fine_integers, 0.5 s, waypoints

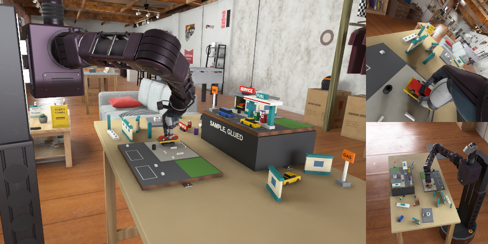R 367 -210 899, -1 0 -100, 22 98 0, 14, tips 13 21 104, 13 57 105, 5 38 53, -8 35 47, -18 35 43. Base. Camera -141 -986 1187, 58 78 -25, 81 -59 3
36696,-21022,89929,-3486,-31155,44,1355,1253,2101,10426,1296,5666,10530,535,3765,5264,-798,3530,4743,-1815,3460,4304,0,0,0

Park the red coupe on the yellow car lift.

36673,-21020,89722,-3482,-31162,47,0,1377,3901,9912,1511,3897,9920,536,3767,5255,-808,3454,4797,-1790,3463,4300,0,0,0
